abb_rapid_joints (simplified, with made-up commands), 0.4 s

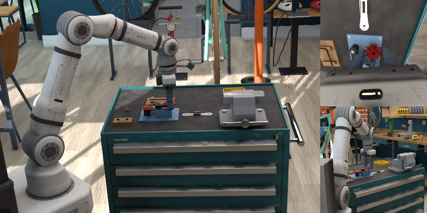R joints 6 19 98 0 62 -149, 572 -58 69, 0 0 -100, -61 -79 0, 47. Torso joints 454. Base. Camera -640 -1465 856, 58 71 -40, 75 -66 -6
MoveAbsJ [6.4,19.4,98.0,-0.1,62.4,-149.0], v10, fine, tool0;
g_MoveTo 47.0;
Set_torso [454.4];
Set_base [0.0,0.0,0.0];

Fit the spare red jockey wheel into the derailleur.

MoveAbsJ [6.3,20.0,98.7,0.0,61.1,-148.9], v20, fine, tool0;
g_MoveTo 37.0;
Set_base [0.3,0.0,0.0];
